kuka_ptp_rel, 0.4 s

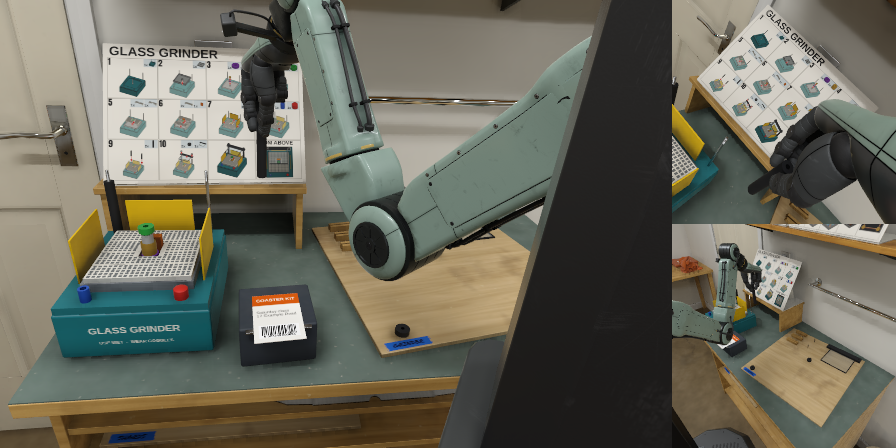R joints -68 37 115 -12 -109 8, 330 565 328, 6 9 -99, 62 78 11, 8, tips 19 42 148, 31 67 150, 8 70 150, -13 51 68. Torso joints 648. Base. Camera -291 122 509, 81 38 -44, 44 -90 5

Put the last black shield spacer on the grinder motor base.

PTP_REL {A1 -4.91, A2 11.35, A3 -18.71, A4 -1.47, A5 2.68, A6 3.18}
GRIP(0.0)
